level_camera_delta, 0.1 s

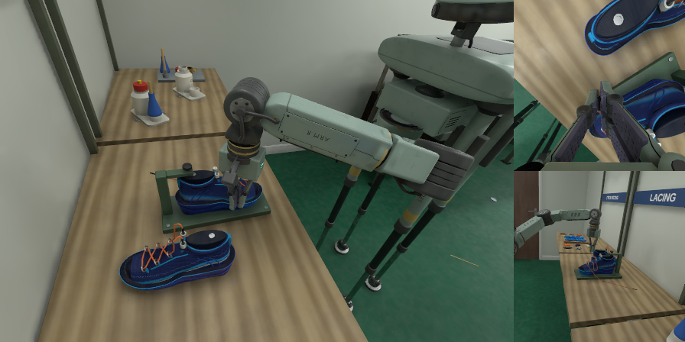R 0 428 405, -1 100 0, -96 -1 29, 3. Base. Camera 577, 6 64 77, 100 -10 0

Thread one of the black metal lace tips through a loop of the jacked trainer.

R524497461500500499498 B500500500
